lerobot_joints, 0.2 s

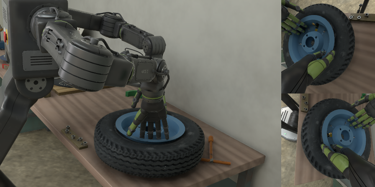R joints 94 94 -112 131 76 -69 -25, 268 -384 123, -17 -49 -86, 42 75 -51, 31, tips 69 88 87, 33 129 109, 6 138 116, -21 131 110, -46 110 96. L joints 79 -6 -91 78 78 -83 -33, 410 -100 129, 31 48 -82, 34 75 57, 31, tips 68 -88 86, 33 -129 110, 6 -138 116, -20 -130 111, -46 -110 96. Torso joints 466. Base. Camera -151 -1181 607, 41 84 -34, 91 -41 7
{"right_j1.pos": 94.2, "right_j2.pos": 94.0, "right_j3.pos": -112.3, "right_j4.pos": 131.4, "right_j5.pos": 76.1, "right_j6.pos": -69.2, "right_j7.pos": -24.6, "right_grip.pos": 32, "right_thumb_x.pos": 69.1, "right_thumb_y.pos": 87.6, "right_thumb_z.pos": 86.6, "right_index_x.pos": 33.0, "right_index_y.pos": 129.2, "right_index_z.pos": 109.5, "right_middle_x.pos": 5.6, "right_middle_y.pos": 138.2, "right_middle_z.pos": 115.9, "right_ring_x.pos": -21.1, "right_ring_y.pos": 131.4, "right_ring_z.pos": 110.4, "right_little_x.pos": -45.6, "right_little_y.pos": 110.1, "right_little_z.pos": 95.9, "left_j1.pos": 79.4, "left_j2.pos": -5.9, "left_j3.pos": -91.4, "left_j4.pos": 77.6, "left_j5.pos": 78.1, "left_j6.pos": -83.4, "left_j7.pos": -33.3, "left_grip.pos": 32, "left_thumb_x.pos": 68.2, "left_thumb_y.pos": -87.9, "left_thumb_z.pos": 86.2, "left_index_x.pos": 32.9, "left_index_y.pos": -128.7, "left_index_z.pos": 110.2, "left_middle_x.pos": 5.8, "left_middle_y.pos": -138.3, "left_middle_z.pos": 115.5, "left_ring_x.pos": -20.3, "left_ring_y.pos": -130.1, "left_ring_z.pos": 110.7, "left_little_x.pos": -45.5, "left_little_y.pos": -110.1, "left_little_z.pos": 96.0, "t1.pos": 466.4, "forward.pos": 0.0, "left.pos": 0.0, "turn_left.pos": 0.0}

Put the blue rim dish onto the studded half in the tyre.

{"right_j1.pos": 92.7, "right_j2.pos": 93.2, "right_j3.pos": -113.7, "right_j4.pos": 130.2, "right_j5.pos": 73.9, "right_j6.pos": -69.0, "right_j7.pos": -23.4, "right_grip.pos": 17, "right_thumb_x.pos": 69.2, "right_thumb_y.pos": 87.6, "right_thumb_z.pos": 86.5, "right_index_x.pos": 32.5, "right_index_y.pos": 118.9, "right_index_z.pos": 116.0, "right_middle_x.pos": 5.5, "right_middle_y.pos": 139.3, "right_middle_z.pos": 115.4, "right_ring_x.pos": -22.3, "right_ring_y.pos": 118.5, "right_ring_z.pos": 118.6, "right_little_x.pos": -45.5, "right_little_y.pos": 110.4, "right_little_z.pos": 95.6, "left_j1.pos": 78.8, "left_j2.pos": -6.1, "left_j3.pos": -92.9, "left_j4.pos": 76.6, "left_j5.pos": 76.9, "left_j6.pos": -83.9, "left_j7.pos": -33.5, "left_grip.pos": 16, "left_thumb_x.pos": 68.5, "left_thumb_y.pos": -87.2, "left_thumb_z.pos": 86.4, "left_index_x.pos": 32.2, "left_index_y.pos": -115.4, "left_index_z.pos": 118.2, "left_middle_x.pos": 5.6, "left_middle_y.pos": -138.9, "left_middle_z.pos": 116.1, "left_ring_x.pos": -20.1, "left_ring_y.pos": -125.2, "left_ring_z.pos": 114.1, "left_little_x.pos": -45.8, "left_little_y.pos": -109.8, "left_little_z.pos": 95.7, "t1.pos": 466.1, "forward.pos": 0.1, "left.pos": 0.0, "turn_left.pos": 0.0}
